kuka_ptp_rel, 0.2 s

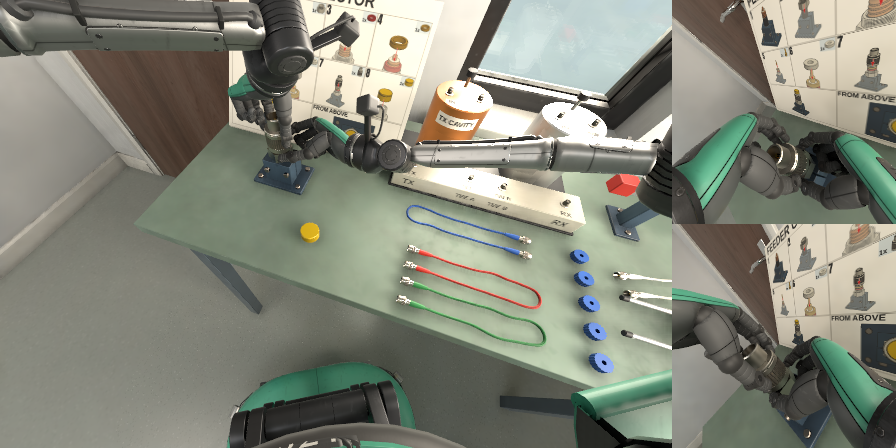R joints 96 48 -109 103 122 9 35, 582 3 76, 1 94 -35, 100 -1 1, 21, tips 16 23 124, 17 74 125, 6 45 62, -10 43 56, -22 42 50. L joints 116 18 -102 93 64 -88 104, 587 12 115, 1 -1 -100, -89 -45 0, 50, tips 15 -14 125, 24 -79 125, 6 -79 126, -10 -40 66, -21 -39 60. Torso joints 156. Base. Camera 182 -15 421, 52 -13 -84, -17 -98 4

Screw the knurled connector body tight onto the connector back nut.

R: PTP_REL {A1 0.36, A2 -0.01, A3 -0.20, A4 0.07, A5 0.28, A6 0.01, A7 -0.08}
R: GRIP(5.6)
L: PTP_REL {A1 -1.24, A2 -7.99, A3 0.56, A4 -11.80, A5 5.55, A6 -11.07, A7 14.67}
L: GRIP(49.7)
SET_torso({t1 -1.0})
